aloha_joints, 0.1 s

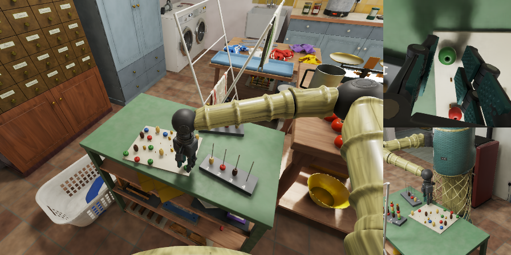R joints 95 29 74 117 87 76 -59, 597 23 50, 0 0 -100, 54 84 0, 33. Torso joints 626. Base. Head 0 43. Camera 134 0 680, 74 0 -68, 0 -100 0
[1.650, 0.500, 1.291, 2.037, 1.523, 1.326, -1.031, 0.29, 0.626, 0.000, 0.000, 0.000, 0.001, 0.743]

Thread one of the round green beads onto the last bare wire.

[1.627, 0.496, 1.279, 2.029, 1.493, 1.311, -1.029, 0.29, 0.630, 0.000, 0.000, -0.001, 0.002, 0.743]
